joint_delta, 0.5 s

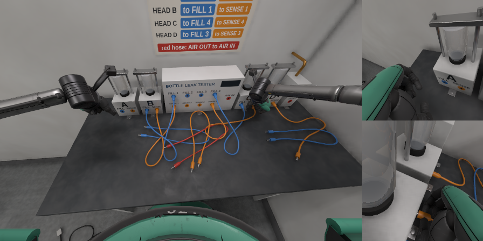R joints 96 50 -120 84 -125 68 -38, 583 -375 873, 32 12 -94, 9 -99 -9, 0, tips 14 36 105, 18 57 108, 7 45 62, -10 43 56, -22 42 51. L joints 86 74 -92 128 42 -84 119, 462 293 978, 21 -16 -96, -58 -82 1, 14, tips 17 -27 107, 17 -67 108, 6 -44 74, -10 -40 66, -21 -39 59. Torso joints 301. Base. Head 0 47. Camera 109 0 1350, 63 0 -78, 0 -100 0

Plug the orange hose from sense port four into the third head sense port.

R493475508462516495483499t506522486i505479485m500500500r500500500l500500500 L500497500495501501499501t500501500i500500500m500500500r500500500l500500500 B499500499
